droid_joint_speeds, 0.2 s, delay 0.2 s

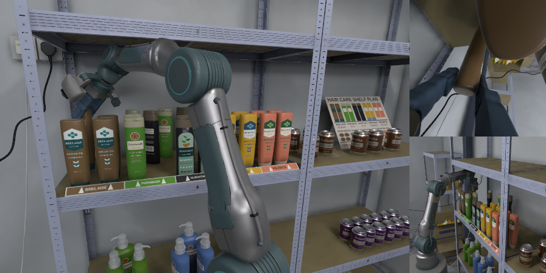R joints -28 15 72 27 58 -41, 571 390 1226, 32 60 -73, -88 47 0, 39. Torso joints 43. Base. Camera -299 193 1333, 93 -28 -22, -29 -96 1

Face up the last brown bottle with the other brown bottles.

[0.11, 0.00, 0.00, 0.37, 0.45, -0.75, 0.68, 0.000, 0.000, 0.000, 0.00]
